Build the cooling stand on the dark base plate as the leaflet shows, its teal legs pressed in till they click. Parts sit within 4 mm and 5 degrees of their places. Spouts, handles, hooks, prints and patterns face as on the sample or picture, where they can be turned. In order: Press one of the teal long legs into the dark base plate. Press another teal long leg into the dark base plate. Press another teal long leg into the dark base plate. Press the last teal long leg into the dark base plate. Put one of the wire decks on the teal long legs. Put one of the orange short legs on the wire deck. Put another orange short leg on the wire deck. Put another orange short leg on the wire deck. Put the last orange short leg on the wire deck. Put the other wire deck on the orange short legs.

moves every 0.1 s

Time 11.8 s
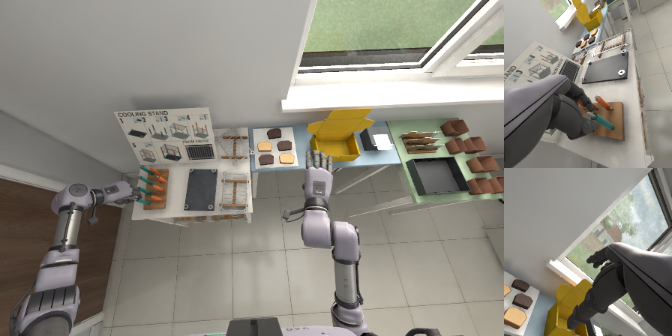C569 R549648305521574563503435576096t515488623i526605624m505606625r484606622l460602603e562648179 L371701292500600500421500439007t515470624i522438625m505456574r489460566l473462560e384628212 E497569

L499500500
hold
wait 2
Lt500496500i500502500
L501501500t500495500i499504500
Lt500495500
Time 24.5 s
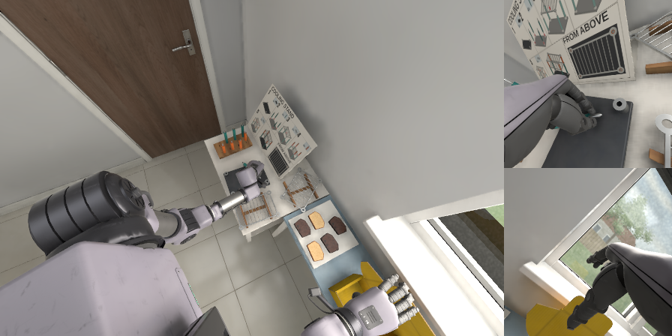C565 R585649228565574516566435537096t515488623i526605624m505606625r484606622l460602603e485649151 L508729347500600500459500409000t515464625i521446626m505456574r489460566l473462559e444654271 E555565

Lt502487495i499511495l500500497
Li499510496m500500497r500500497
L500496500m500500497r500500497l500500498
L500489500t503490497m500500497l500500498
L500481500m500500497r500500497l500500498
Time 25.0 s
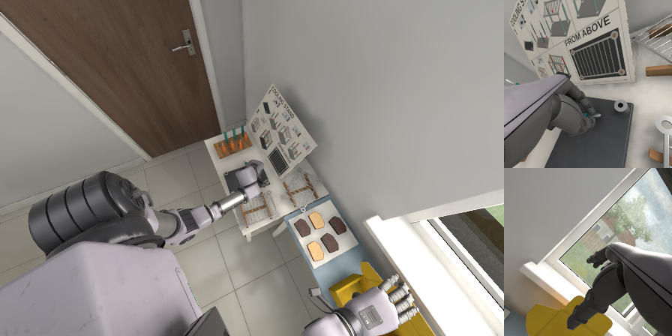C565 R585649228565574516566435537096t515488623i526605624m505606625r484606622l460602603e485649151 L508726347500600500459500409000t514462624i521446625m505456569r489460561l473462555e443654270 E555565

L500476500501500501500
L501474500502500503500m500500497r500499497l500499498
L501473499503500505500
L502473499505500506500
L502474499507500509500m500499497r500499498l500499498
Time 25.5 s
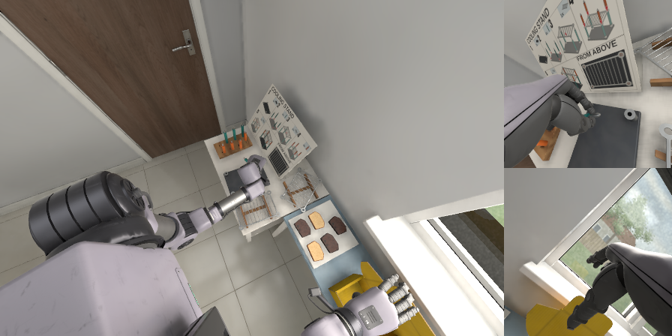C565 R585649228565574516566435537096t515488623i526605624m505606625r484606622l460602603e485649151 L508712347493600506459503409000t514462624i521446625m505456565r488459557l473461553e442654267 E555565

L502475499509500511500
L503474499511500513500
L502475498512500514500
L502476498512500515500
L502478498511500514500
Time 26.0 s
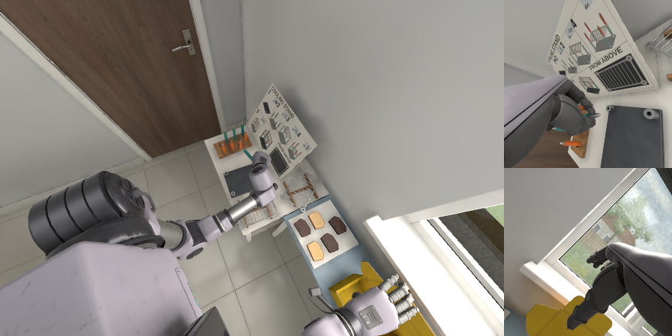C565 R585649228565574516566435537096t515488623i526605624m505606625r484606622l460602603e485649151 L508698347469591526457511410000t514462624i521446625m505455563r488458556l472461551e451654260 E555565

L503480499510500512500
L502486499508500509500
L500494499
hold
hold
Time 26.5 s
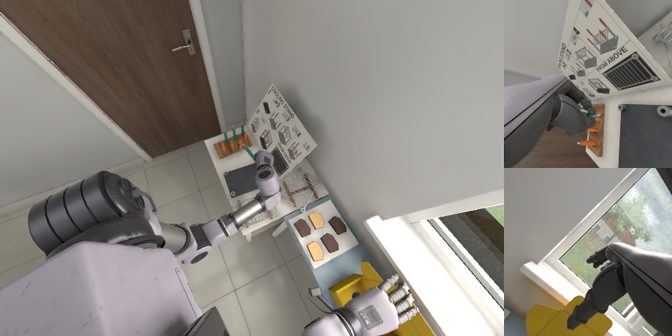C565 R585649228565574516566435537096t515488623i526605624m505606625r484606622l460602603e485649151 L508693347460585534456515411000t514462624i521446625m505455563r488458556l472461551e455654257 E555565

Lt504489497r500499500l500499499
hold
hold
hold
hold
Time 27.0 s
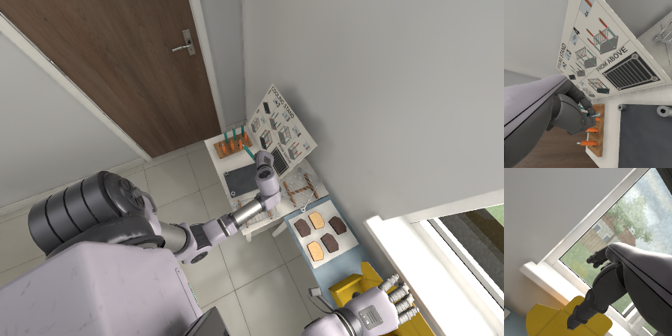C565 R585649228565574516566435537096t515488623i526605624m505606625r484606622l460602603e485649151 L509693347460585534456515411000t514462624i521446625m505455563r488457556l472460550e455654257 E555565

Lt503491497i499510496
L500499500t503492498i499508497
Lt503493498i499507497
Lt503494498i499506498l500500501
Lm500500501r500500501
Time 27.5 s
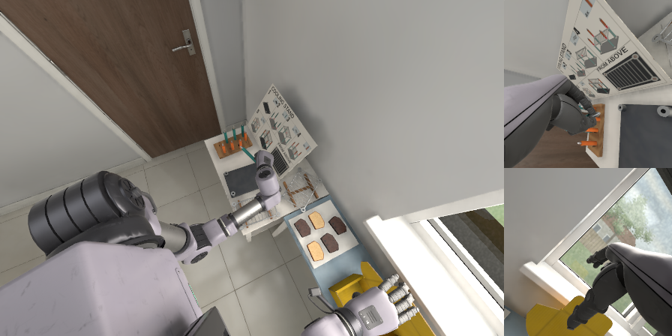C565 R585649228565574516566435537096t515488623i526605624m505606625r484606622l460602603e485649151 L508693347460585534456515411000t515463624i521445626m505455563r488457556l472460551e455654257 E555565

Lt502494498i499505498m500500502l500501502
Lr500501502
Lt501495499m500501502
Lt501493498i499507498r500501502l500500501
Lt502489496i499510496r500499500
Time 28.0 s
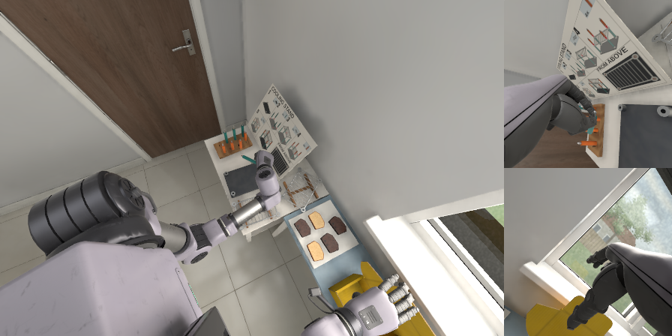C565 R585649228565574516566435537096t515488623i526605624m505606625r484606622l460602603e485649151 L509693347460585534456515411000t515463624i521446626m505456566r488458558l472461553e455654257 E555565

L500501500i499511496m500499499r500499499l500500499
Lt502489497i499511496m500499498r500499498
L500501500t500493498m500499498l500499498
Lm500500498r500500499
Lt500501501i500500501m500501510r500503509l501502508
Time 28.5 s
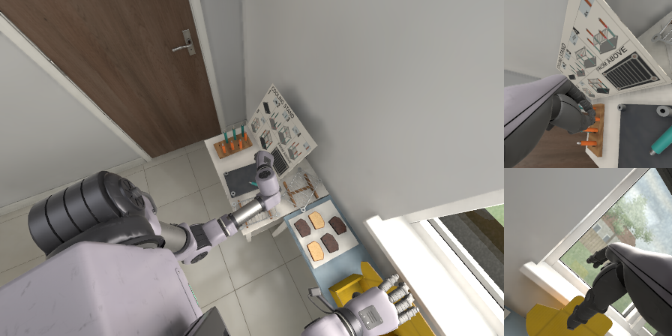C565 R585649228565574516566435537096t515488623i526605624m505606625r484606622l460602603e485649151 L509693347460585534456515411000t515459623i521450625m505455563r488457557l472460551e455654257 E555565

Lt500499501i500501501
Lt500498501
Lt501496499i500505498
Lt501491497i499510496m500500498r500499499l500500498
Lt501495498i500506498m500500497r500500497
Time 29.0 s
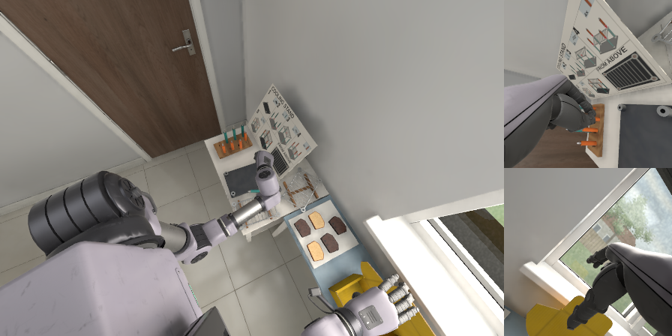C565 R585649228565574516566435537096t515488623i526605624m505606625r484606622l460602603e485649151 L509693347460585534456515411000t514459624i521450625m505456572r489460565l473462558e455654257 E555565

Lm500500497r500500497l500500497
Lm500500497r500500497l500500498
Lr500499498l500499498
Li500504499
Lt501496499i500503499
Li500502499m500500501r500500501l500500501
Lt501496499
Lt501496499m500500502r500500502
Lt501497499i500498500m500500502r500501502l500501502
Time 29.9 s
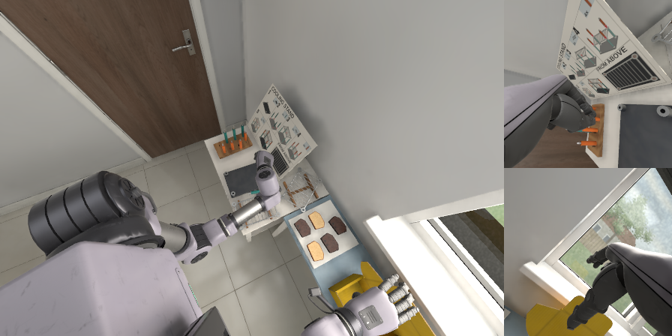C565 R585649228565574516566435537096t515488623i526605624m505606625r484606622l460602603e485649151 L509693347460585534456515411000t514461625i520452625m505456571r489459563l473462557e455654257 E555565

Lt501497499m500500503r500501503
Ll500500502
Lm500500502
Ll500500501
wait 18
Li500498501
hold
Lt501496499i500499500
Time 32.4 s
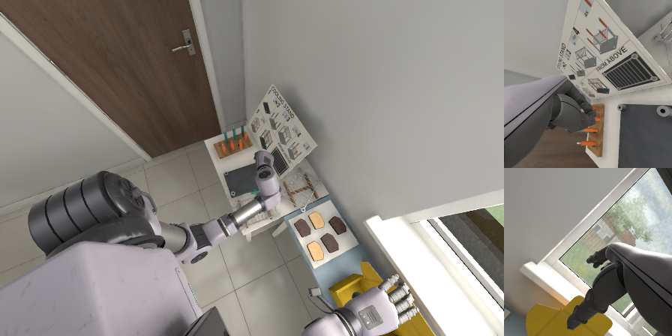C565 R585649228565574516566435537096t515488623i526605624m505606625r484606622l460602603e485649151 L509693347460585534456515411000t514460624i521450626m505456574r489460565l473462559e455654257 E555565

Lt501494498i500503498m500500498r500500499l500500499
L500501499499502500500t501496498i500502499m500500499
L500503497497506501500t501502499i501494501r500499500
L500505494496511501500t500508500i501486502m500500502r500500501l500500501
L500506492494515501500t500510500i501484501r500500502
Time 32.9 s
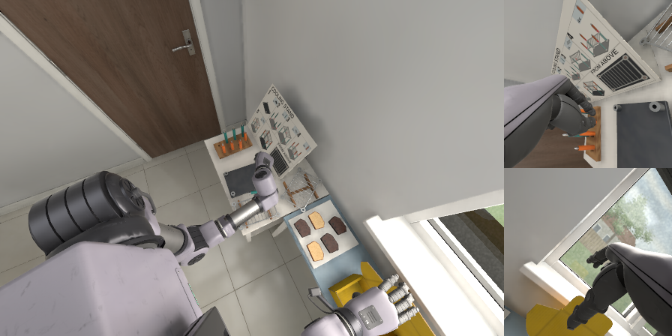C565 R585649228565574516566435537096t515488623i526605624m505606625r484606622l460602603e485649151 L509695345463586535446510417000t514465624i521444627m505456573r489460565l473462559e452654256 E555565

L500507492493517502500t500508500i501489499
L500508492493518502500t501503500i501496499
L500507492493518502500
L500507491492518502500
L500507492492518502500
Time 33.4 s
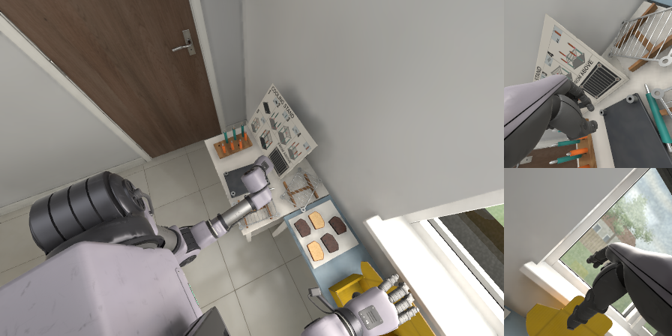C565 R585649228565575516566435537096t515488623i526605624m505606625r484606622l460602603e485649151 L509699340471590534421497438008t515470624i522437626m505456574r489460566l473462559e446654255 E555565

L500508492492518501500
L500508492493517501500t501499500i500501500
L500507491493518502500
L501507491492518502500t500499500
L501507492492517502500
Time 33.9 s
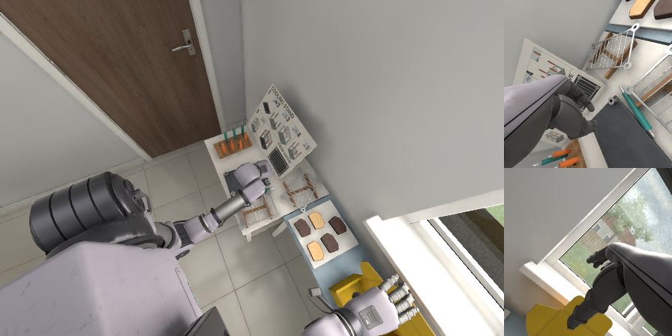C565 R585649228565574516566435537096t515488623i526605624m505606625r484606622l460602603e485649151 L510703336478593530406488469006t515469624i522438626m505456574r489460566l473462559e440654259 E555565

L500508493492518502500
L500508492493518501500
L500507492492518501500
L501507492492517502500
L501507493492517502500
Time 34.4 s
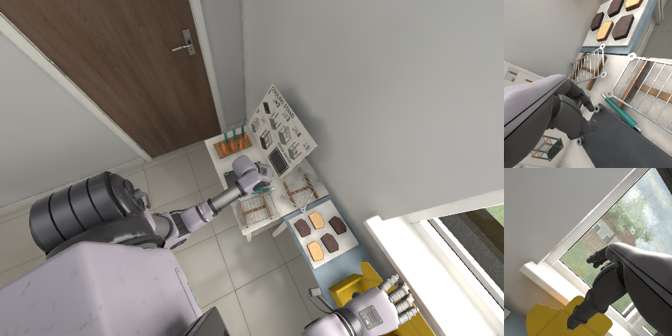C565 R585649228565574516566435537096t515488623i526605624m505606625r484606622l460602603e485649151 L510708331484596523402483503006t515469624i522438626m505456574r489460566l473462559e437654267 E555565

L501508492492518502500
L500508492493518502500
L500508492493518502500
L501507493492517502500
L501508493492517502500
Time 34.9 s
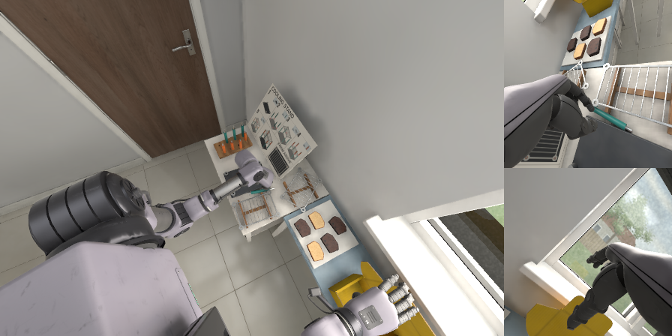C565 R585649228565574516566435537096t515488623i526605624m505606625r484606622l460602603e485649151 L511712327486598515409482537006t515469624i522438626m505456574r489460566l473462559e438653276 E555565

L501508492492518502500
L501508492492518502500
L501507492492518502500
L501507493493517502500
L501508492493517502500
